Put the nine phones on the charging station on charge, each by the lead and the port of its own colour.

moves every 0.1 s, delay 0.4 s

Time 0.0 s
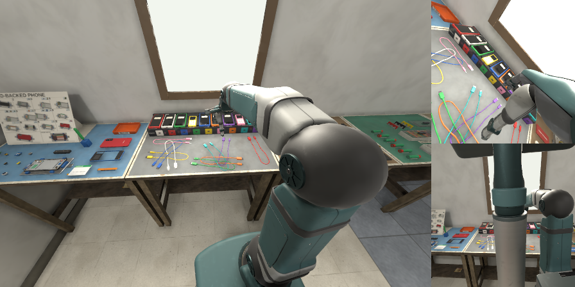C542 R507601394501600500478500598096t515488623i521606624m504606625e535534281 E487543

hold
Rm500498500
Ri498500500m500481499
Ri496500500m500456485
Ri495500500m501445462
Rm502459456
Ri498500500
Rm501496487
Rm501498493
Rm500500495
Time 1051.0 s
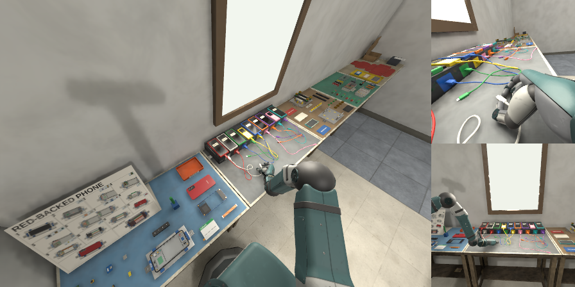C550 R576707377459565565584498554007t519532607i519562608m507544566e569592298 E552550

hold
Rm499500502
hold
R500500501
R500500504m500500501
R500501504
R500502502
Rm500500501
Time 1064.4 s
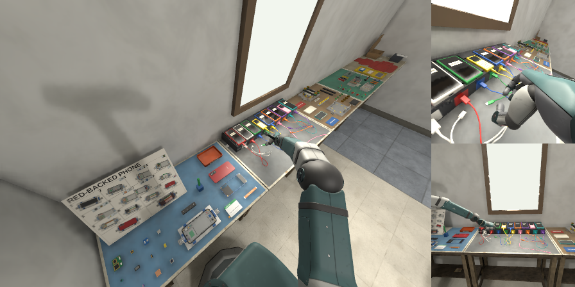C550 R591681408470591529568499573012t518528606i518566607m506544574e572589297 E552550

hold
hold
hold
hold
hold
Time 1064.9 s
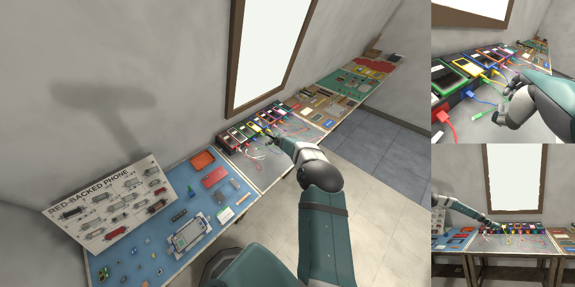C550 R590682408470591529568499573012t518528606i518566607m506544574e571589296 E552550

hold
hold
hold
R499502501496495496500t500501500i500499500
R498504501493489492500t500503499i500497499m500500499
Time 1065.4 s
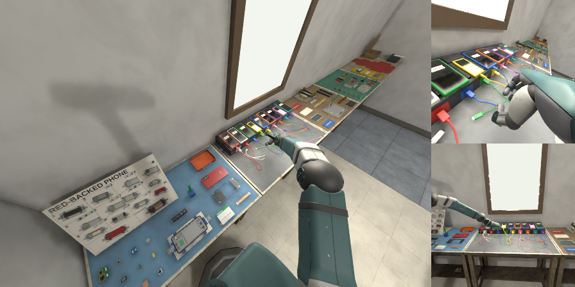C550 R590681408470591529568499573012t518528606i518566607m506544574e571589296 E552550

R498505502492486490500t500501500i499500500m500499500
R498505502493486490500t500505499i500496499m500500499
R498504502493485490500t500499501i500500501m500500501
R497504501494485489500
R497504502495485489500
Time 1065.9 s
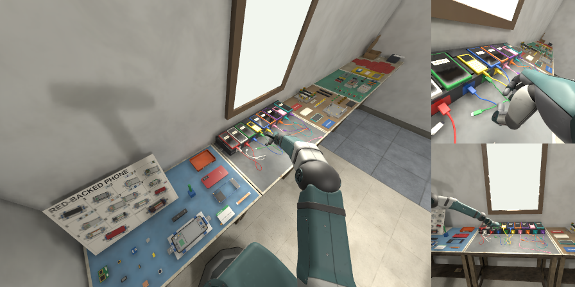C550 R590683408477596517556499583009t518530606i518565607m506543574e571592297 E552550

R498504502496485490500
R498504502496485490500
R498504501497485489500
R498504501498484489500
R498504501499485489500
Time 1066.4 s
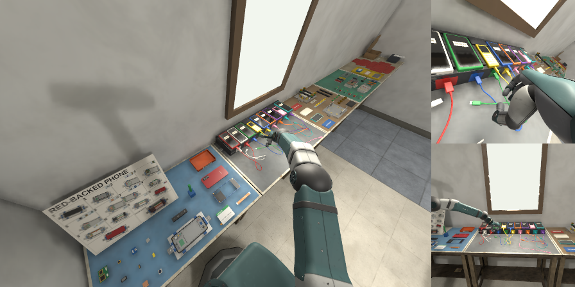C550 R590685409491600504534500594010t518529607i518564608m506543574e570598299 E552550

R497505502499485489500
R497505502500485489500
R497505501501485489500
R497505501502485488500
R496506501503485488500
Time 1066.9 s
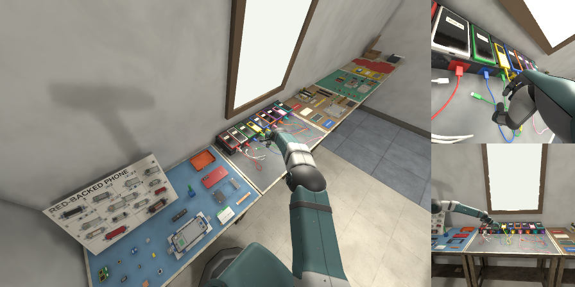C550 R589688409513599500504500600010t518529607i518564608m506543574e569602300 E552550

R496506502503486488500
R496507501503487488500
R497508501504487488500
R497508501506487487500
R496508501506487487500
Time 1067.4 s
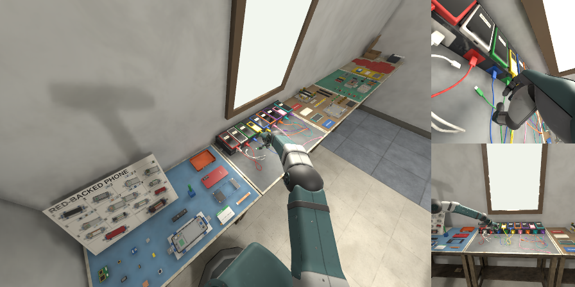C550 R588690411531595509479498598010t518529607i518564608m506543574e567601300 E552550

R495509501507488487500
R496509501507490488500
R497506500505494492500
hold
hold
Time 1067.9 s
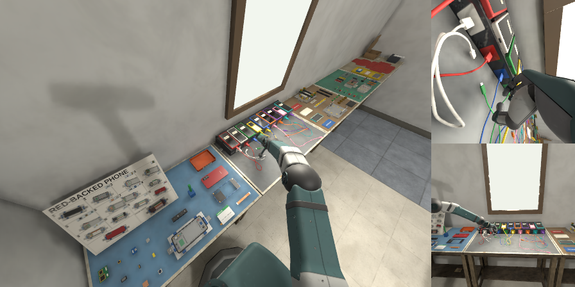C550 R587695412549582529455496589010t518529607i518564608m506543574e565601301 E552550

R501499500500500500500
R500501500t500499500i500501500
R495506502500499500500
R490512504
R490514505500499500500
R493514503500499500500
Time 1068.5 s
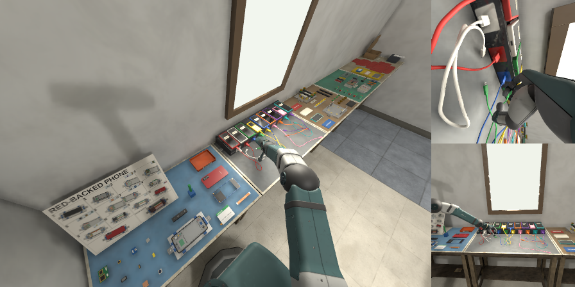C550 R586696412552579533451496587010t518529607i518565608m506543574e565601301 E552550

R495512502
R497512502
R498510502
R499508501
R499506500
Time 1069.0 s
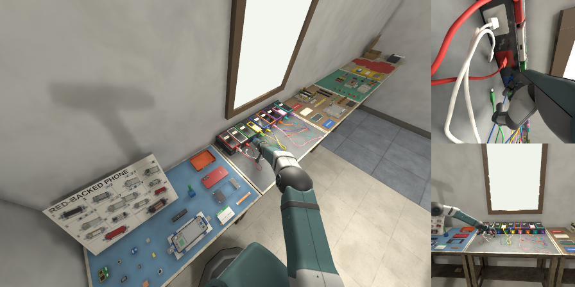C550 R583702414551579534450496586011t517529607i518565608m506543575e563608302 E552550

R499506500
R500504500
hold
R500502500500500500500
hold
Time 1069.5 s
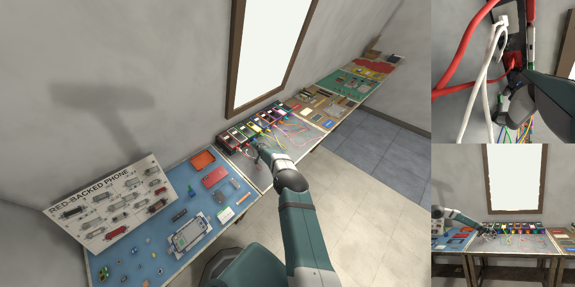C550 R582706415551579534450496586011t517529606i518565608m506543575e563613302 E552550

Rt501505501i500495500
R500502500
R500504500t501504500i501495500
R500506500t501502500i501494500
R500508499t501502500
Rt501502500i501495500
R501509498t501499500i500498499
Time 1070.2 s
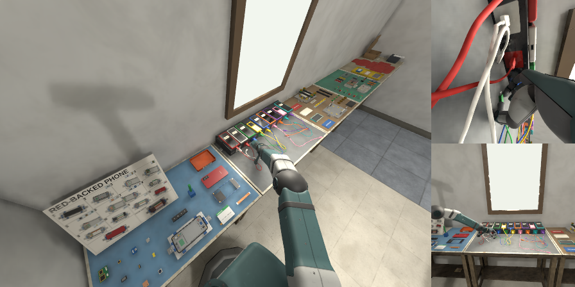C550 R582707415551579534450495586005t517532606i518561608m506543575e563613303 E552550

Rt501502498i501495497m500500498
R501510497t502506497i502492496m500500497
Rt502507497i502491496m500500497
Rt502507497m500500497
Rt502507497i501492497m500500497
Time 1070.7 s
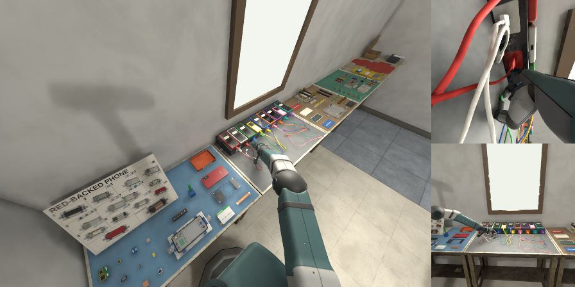C550 R582707416551579535450495586003t517534605i518559607m506543573e563614303 E552550

Rm500500497
Rt502507497i501491497m500500497
hold
R500501500500500500500m500500497
R501501498499500500500
R502502495498501500500m500500497
R502502490496504504500
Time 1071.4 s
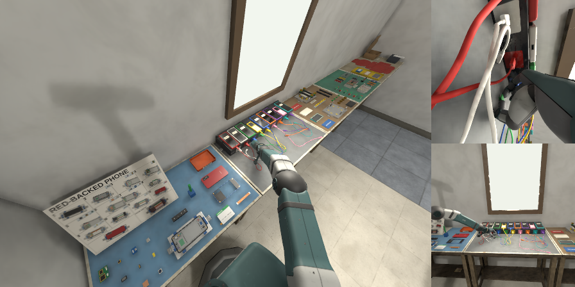C550 R582707416551579535450495586001t516535605i518558607m506544567e563614303 E552550

R502501486494507509500
R502501486493510512500t502508496m500501499
R502502488493512513500
R502502492493513513500
R502502495493513513500t501507496i501493496m500501499
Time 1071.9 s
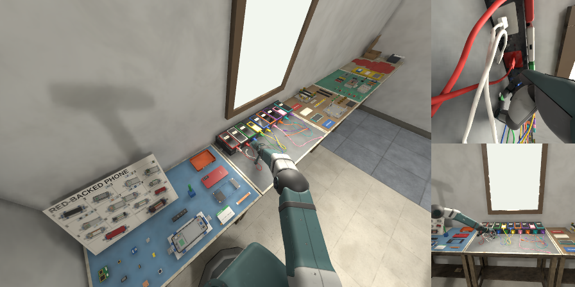C550 R582707412548583528454496589001t517534606i519557608m506544564e563610302 E552550

R502502496495514513500t502508496i502492496
R502502496496515513500
R502502496496515513500t501508496
R501503497497515512500
R501503499498515512500
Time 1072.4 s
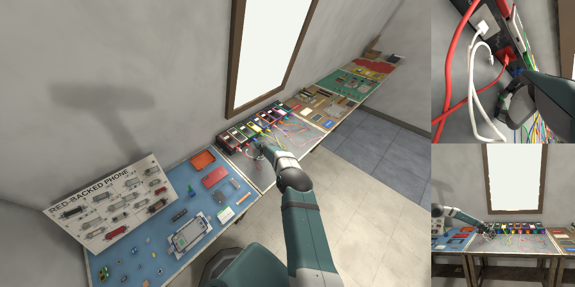C550 R582707408531595510476498597002t517534606i519557607m506545563e565609302 E552550

R501503499499516512500
R501503499500516512500
R501503500500516512500
R501503500501516512500
R501503500502516512500
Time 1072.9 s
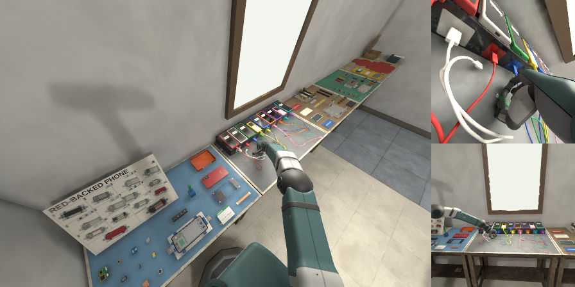C550 R581708407510600500504499600002t517535606i520557608m506545562e566611302 E552550

R500503499503516511500
R500503499504516511500
R500503500505516511500
R500503500506516511500
R500503500506515511500
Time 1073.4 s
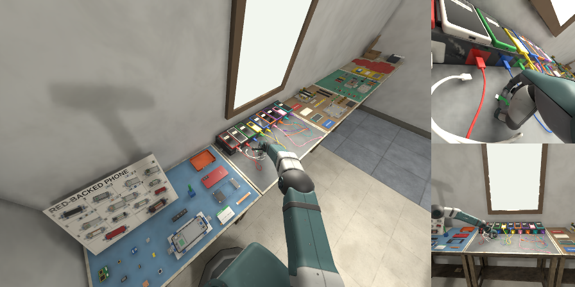C550 R580708407489599504532500595002t517535605i520557608m506545562e567611302 E552550

R500503500507515511500
R499503500508514512500
R499503500509514512500
R499504501510513511500
R499504501511512511500
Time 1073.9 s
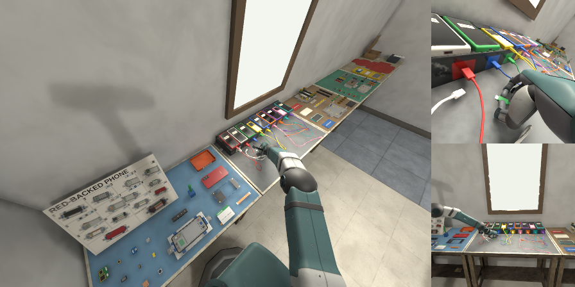C550 R579708408471593522559499581002t517535605i520557608m506545562e567608302 E552550

R498504501512511511500
R498504501513511511500
R498504501514510511500t502507498i500491495
R498505501513509511500
R498507501510506507500
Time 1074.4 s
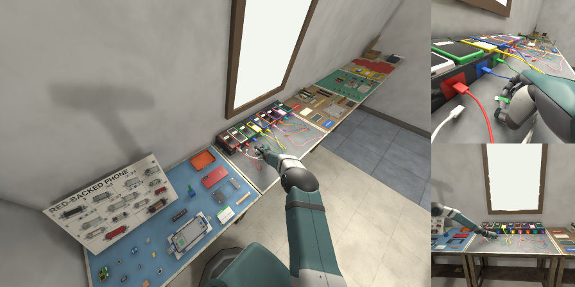C550 R578708409461580546575498566002t517535605i520558608m506545562e567607301 E552550

R499508500506503504500
R499508500
hold
hold
R498508500t501513493i502488493m500500501
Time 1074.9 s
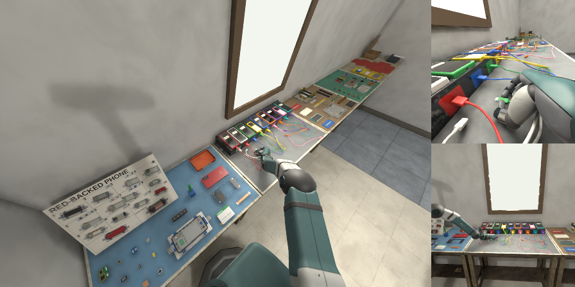C550 R578707410458565564582498557002t519534606i518557607m506545562e567610302 E552550

R498509500t501516491i503485490
Rt501516491i502484490
Rt501518490i499483489
R498509500
hold
hold
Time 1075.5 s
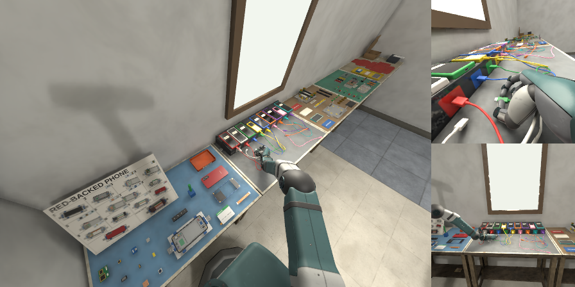C550 R578708410458565564582497557001t519535605i522557608m506545563e567611302 E552550

R500499501499500500500t501517491
R499496500497500500500t501516491i503484490
R499487500
R498477500499499500500t500512494i502488493m500500499
R499470504t500507496i502492495
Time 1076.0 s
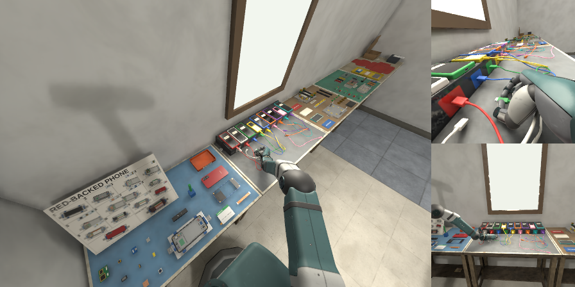C550 R578707410458565563582498557002t519535606i519557608m506545563e567610302 E552550

R500469509t500506497i502493496
R500478518
R499488523
R499497517t501507497i501492496
Rt501506497i500493496
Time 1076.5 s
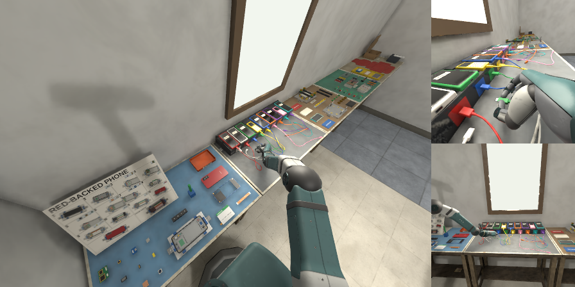C550 R578696411458567561582499558002t518534606i519557608m506545562e567601300 E552550

hold
hold
hold
R495498507499498499500
R490495513498497497500
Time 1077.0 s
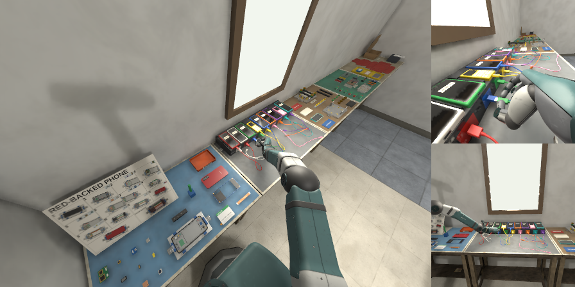C550 R578693418457567561581499558002t518534606i519557608m506545562e566604301 E552550

R487494517497496497500
R488495516497496497500
R493497509
R498498503
hold
